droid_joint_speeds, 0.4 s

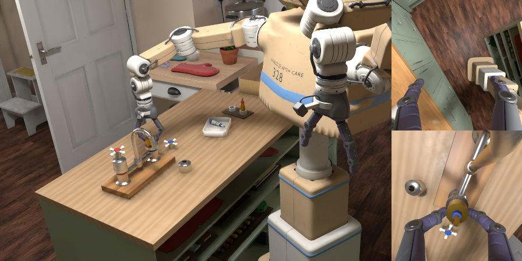R joints 79 55 -95 60 -74 2 139, 403 -517 129, 0 0 -100, 72 -69 0, 35, tips 0 -25 145, 0 26 146. L joints -23 146 23 81 -84 51 -162, 367 454 483, 2 0 -100, 0 -100 0, 126, tips 0 75 146, 0 -74 147. Torso joints 666. Base. Camera 991 1117 1015, -39 -80 -45, -87 48 -10

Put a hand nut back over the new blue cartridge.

[0.00, 0.00, 0.00, 0.01, 0.00, 0.00, 0.01, 0.88, 0.000, -0.097, 0.050, 0.000, 0.129, 0.084, 0.00, 0.00, 0.00, 0.00, 0.00, 0.00, 0.00, 0.00, 0.000, 0.000, 0.000, 0.000, 0.000, 0.000, 0.000, 0.000, 0.000, 0.000]
